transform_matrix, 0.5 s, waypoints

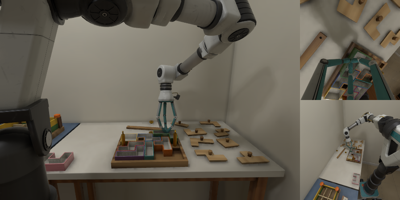R 293 -477 55, -24 8 -97, -94 25 25, 0, tips 0 -5 197, 3 4 199, -4 5 198. Base. Camera -336 -196 382, 93 -29 -24, -30 -95 -1
matrix: -0.264 -0.935 -0.235 0.293 -0.964 0.253 0.078 -0.477 -0.014 0.247 -0.969 0.055; gripper: 0.000; thumb: 0.000 -0.005 0.197; index: 0.003 0.004 0.199; middle: -0.004 0.005 0.198
base: 0.000 0.000 0.000

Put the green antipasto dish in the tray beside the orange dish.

matrix: -0.264 -0.935 -0.236 0.293 -0.964 0.253 0.079 -0.478 -0.014 0.248 -0.969 0.089; gripper: 0.049; thumb: 0.000 0.021 0.184; index: -0.031 -0.018 0.176; middle: 0.030 -0.018 0.176
